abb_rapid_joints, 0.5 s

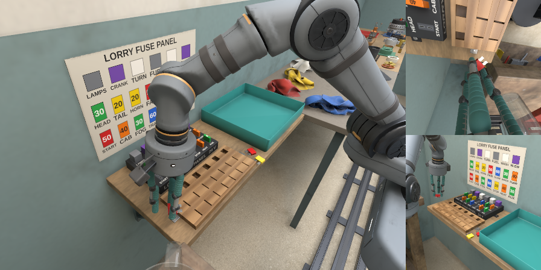R joints 3 -46 41 85 -7 56 60, 529 322 75, 0 15 -99, -61 -78 -12, 35. Torso joints 726. Base. Camera 265 519 542, 50 -62 -61, -76 -65 3
MoveAbsJ [3.4,-46.1,41.0,85.3,-6.6,56.1,60.3], vmax, fine, tool0;
g_MoveTo 35.2;
Set_torso [725.6];
Set_base [0.0,0.0,0.0];

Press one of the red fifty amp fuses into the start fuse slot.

MoveAbsJ [20.1,-49.3,49.3,77.4,23.6,52.4,2.4], vmax, fine, tool0;
g_MoveTo 34.0;
Set_base [0.0,-0.2,0.0];
